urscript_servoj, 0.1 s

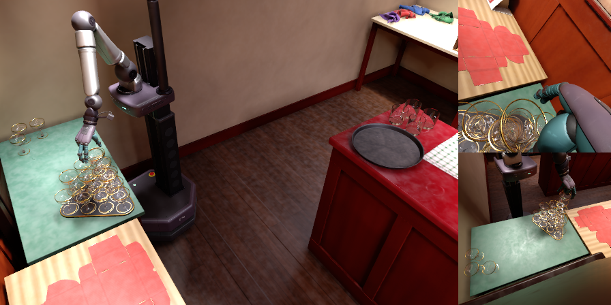R joints -6 28 30 123 69 -17 -70, 438 240 342, -1 0 -100, 91 42 -1, 96, tips 15 -12 123, 24 105 124, 6 106 125, -10 40 65, -22 39 60. Torso joints 836. Base. Camera 893 1605 1483, -53 -53 -66, -71 70 0
servoj([-0.1054, 0.4917, 0.5231, 2.1525, 1.1995, -0.2918, -1.2133])
rq_move(0)
set_thumb([0.015, -0.012, 0.123])
set_index([0.024, 0.105, 0.124])
set_middle([0.006, 0.106, 0.125])
set_ring([-0.010, 0.040, 0.065])
set_little([-0.022, 0.039, 0.060])
set_torso([0.836])
set_base([0.000, 0.000, 0.0000])

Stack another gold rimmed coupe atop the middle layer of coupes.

servoj([-0.0964, 0.3608, 0.4260, 2.1803, 1.4342, -0.1932, -1.4086])
set_thumb([0.015, -0.013, 0.122])
set_middle([0.006, 0.107, 0.125])
set_ring([-0.010, 0.040, 0.066])
set_little([-0.021, 0.039, 0.059])
